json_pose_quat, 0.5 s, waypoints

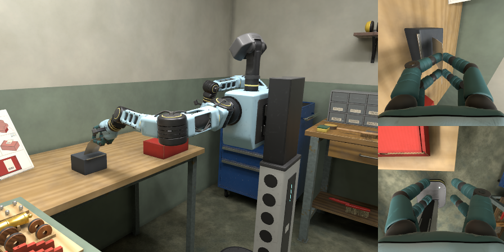R 389 -138 151, 17 0 -99, 2 -100 0, 38, tips 19 -27 131, 19 27 131, -19 27 131, -19 -27 131. L 550 445 163, 82 -1 -58, 58 0 82, 0, tips 19 8 130, 19 -4 129, -19 -4 129, -19 7 130. Base. Camera -490 1178 508, 58 -78 -22, -80 -60 2
{"right": {"position": [0.389, -0.138, 0.151], "rotation": [0.001, 0.996, 0.011, 0.083], "gripper": 0.038, "thumb": [0.019, -0.027, 0.131], "index": [0.019, 0.027, 0.131], "middle": [-0.019, 0.027, 0.131], "ring": [-0.019, -0.027, 0.131]}, "left": {"position": [0.550, 0.445, 0.163], "rotation": [0.329, 0.631, 0.625, 0.322], "gripper": 0.000, "thumb": [0.019, 0.008, 0.130], "index": [0.019, -0.004, 0.129], "middle": [-0.019, -0.004, 0.129], "ring": [-0.019, 0.007, 0.130]}, "base": [0.000, 0.000, 0.000]}

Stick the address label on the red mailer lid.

{"right": {"position": [0.388, -0.138, 0.151], "rotation": [0.000, 0.996, 0.011, 0.083], "gripper": 0.039, "thumb": [0.018, -0.027, 0.131], "middle": [-0.019, 0.028, 0.131], "ring": [-0.019, -0.026, 0.131]}, "left": {"position": [0.549, 0.444, 0.181], "rotation": [0.330, 0.635, 0.620, 0.323], "gripper": 0.001, "thumb": [0.019, -0.006, 0.123], "index": [0.019, 0.017, 0.117], "middle": [-0.019, 0.016, 0.117], "ring": [-0.019, -0.015, 0.117]}}
